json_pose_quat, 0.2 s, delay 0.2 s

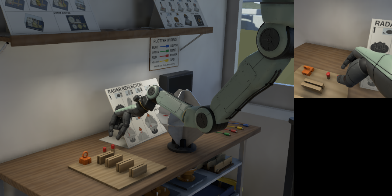R 471 -609 93, 44 24 -87, 51 -86 1, 14, tips 20 33 149, 21 80 150, 8 53 90, -13 48 80. Base. Camera 745 990 651, -25 -94 -23, -97 25 2
{"arm": {"position": [0.471, -0.609, 0.093], "rotation": [0.061, -0.932, -0.255, -0.251], "gripper": 0.014, "thumb": [0.020, 0.033, 0.149], "index": [0.021, 0.080, 0.150], "middle": [0.008, 0.053, 0.090], "ring": [-0.013, 0.048, 0.080]}, "base": [0.000, 0.000, 0.000]}

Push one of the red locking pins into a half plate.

{"arm": {"position": [0.474, -0.609, 0.082], "rotation": [0.059, -0.932, -0.254, -0.251], "gripper": 0.015}}
